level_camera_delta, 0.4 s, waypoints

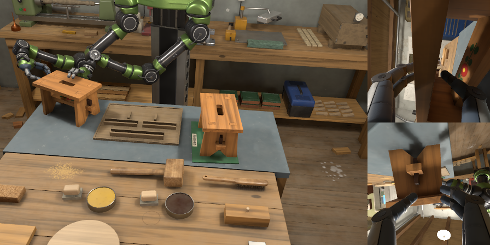R -711 848 1618, 84 38 -38, 43 -4 90, 45, tips 0 -31 145, 12 30 146, -12 31 146. L -536 834 1537, -27 -11 -96, -4 99 -10, 47, tips 0 32 145, 12 -32 147, -12 -32 147. Base. Camera 1882, 2 57 82, 100 -4 0

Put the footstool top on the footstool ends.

R500500500500500500501t500500500i500501500m500501500 L591499569500500500501t500500500i500500500m500499500 B500500500
